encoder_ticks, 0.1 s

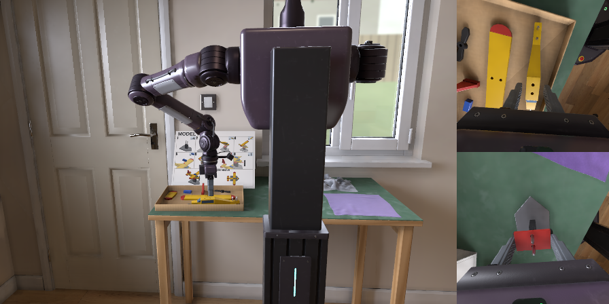R joints 94 11 -129 96 -51 -1 64, 415 -49 108, 0 0 -100, -94 -34 0, 67. L joints 61 67 -100 111 -58 -24 -130, 335 286 71, 0 0 -100, -98 -19 0, 42. Torso joints 844. Base. Camera -915 117 514, 97 7 -21, 7 -100 -1
3113,2179,579,3145,1463,2040,2771,67,2740,2805,910,3316,1384,1780,573,42,844,0,0,2048

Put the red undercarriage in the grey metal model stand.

3089,2191,599,3134,1448,2025,2752,57,2741,2806,910,3317,1383,1780,574,42,843,0,0,2048
